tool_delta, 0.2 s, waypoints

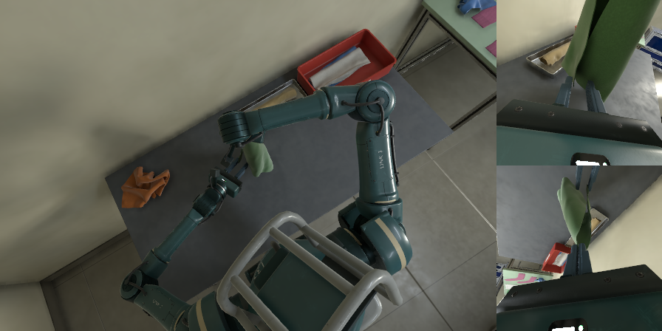R -63 769 343, 9 93 36, -97 0 24, 2. L -112 996 320, 52 36 77, 83 -1 -56, 27. Base. Camera 1133, -8 95 30, 100 9 0

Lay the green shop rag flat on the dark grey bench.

R501500501500500499498 L499501503500500500497 B500500500
